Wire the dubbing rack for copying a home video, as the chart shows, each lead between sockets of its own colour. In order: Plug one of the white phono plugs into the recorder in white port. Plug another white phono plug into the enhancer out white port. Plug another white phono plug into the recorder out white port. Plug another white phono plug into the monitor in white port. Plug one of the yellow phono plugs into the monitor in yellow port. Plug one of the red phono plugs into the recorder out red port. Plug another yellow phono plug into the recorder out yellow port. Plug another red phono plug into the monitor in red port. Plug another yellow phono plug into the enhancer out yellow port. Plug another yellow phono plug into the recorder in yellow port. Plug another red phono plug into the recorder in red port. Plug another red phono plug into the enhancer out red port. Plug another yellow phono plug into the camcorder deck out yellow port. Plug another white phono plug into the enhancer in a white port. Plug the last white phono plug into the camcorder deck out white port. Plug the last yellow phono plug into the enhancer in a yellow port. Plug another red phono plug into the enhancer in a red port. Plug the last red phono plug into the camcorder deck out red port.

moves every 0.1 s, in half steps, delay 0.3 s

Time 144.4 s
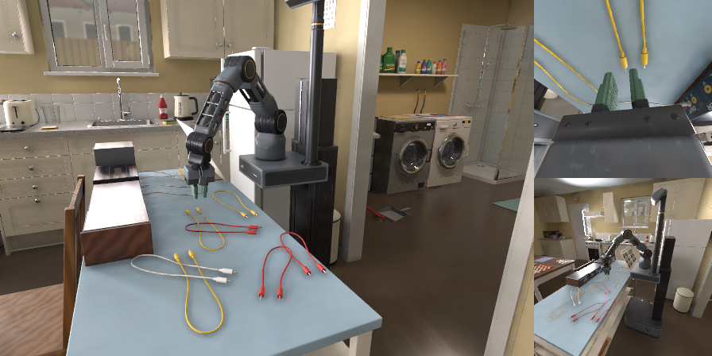C516 R440602536492599514411500455021e473491578

R501532498500500500500
R500522500
R500514500
R500508500
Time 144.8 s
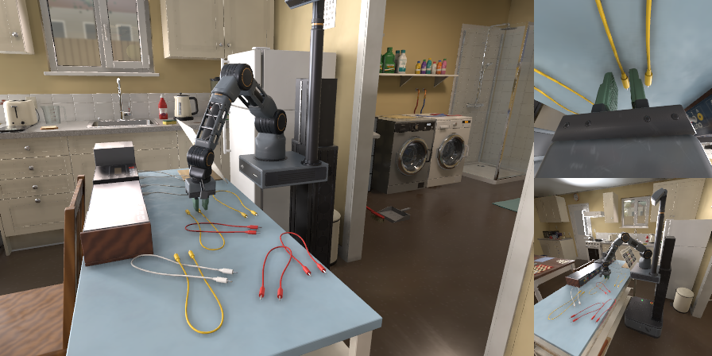C516 R440613534492599515411500455021e471498573

R500506500
R500506500
R500506500
R500506500
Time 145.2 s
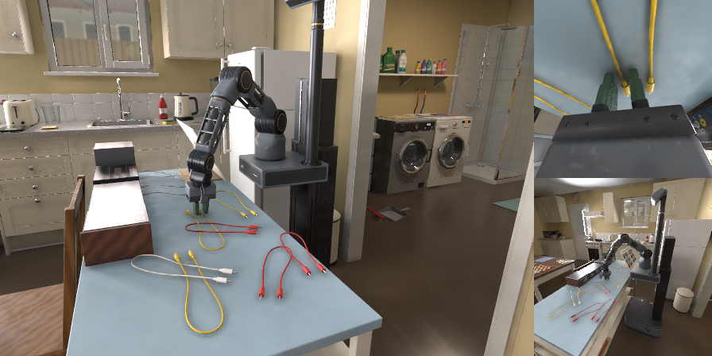C516 R440615534492599515411500455021e470499572

hold
R500506500500500500478
hold
hold
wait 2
